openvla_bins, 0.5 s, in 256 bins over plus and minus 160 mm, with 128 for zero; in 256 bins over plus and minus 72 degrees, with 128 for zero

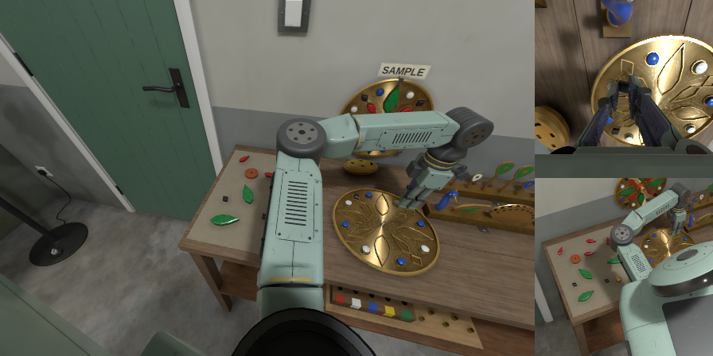R 421 67 607, 0 72 70, -22 68 -70, 15. Base. Camera 1305, 0 -72 -70

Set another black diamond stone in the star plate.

144 137 126 128 131 131 20 128 128 128
